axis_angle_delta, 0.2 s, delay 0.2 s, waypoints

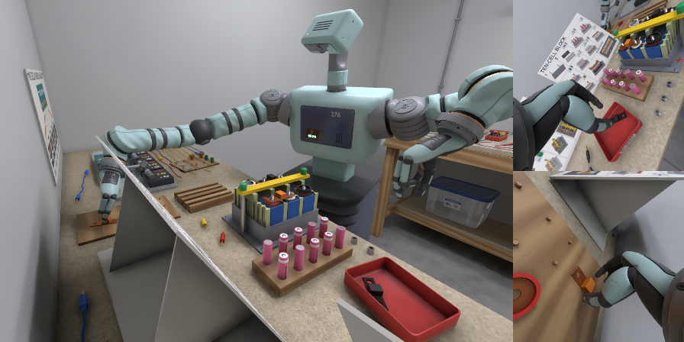R 706 -329 32, 27 -17 -95, 53 85 0, 23, tips 12 15 104, 12 64 106, 6 36 62. L 421 306 186, 0 0 -100, -75 67 0, 14, tips 13 -21 105, 13 -58 106, 6 -36 62. Base. Camera 936 343 378, -75 -57 -34, -61 79 2

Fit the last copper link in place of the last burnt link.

right position: 0.0 0.0 -0.8; rotation: 0.29 -0.34 -0.89 1.0; gripper: 1.0; thumb: 0.0 0.9 0.0; index: 0.1 -1.0 -0.1; middle: 0.0 0.0 0.0
left position: 0.0 0.0 0.0; rotation: 0.56 -0.44 -0.70 0.2; gripper: 1.4; thumb: 0.0 0.0 0.0; index: 0.0 0.0 -0.1; middle: 0.0 0.0 0.0
base: 0.0 0.0 0.0
